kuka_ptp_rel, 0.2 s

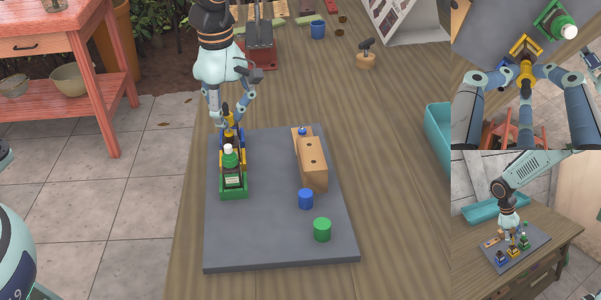R joints -42 24 96 -7 54 -163, 369 337 957, -1 0 -100, -88 -48 0, 20, tips 0 -17 146, 15 9 147, -17 9 147. Torso joints 238. Camera 624 -333 1423, -30 74 -60, 95 28 -12

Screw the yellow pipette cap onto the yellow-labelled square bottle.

PTP_REL {A1 0.11, A2 1.06, A3 0.95, A4 -0.47, A5 -2.08, A6 0.37}
GRIP(5.0)
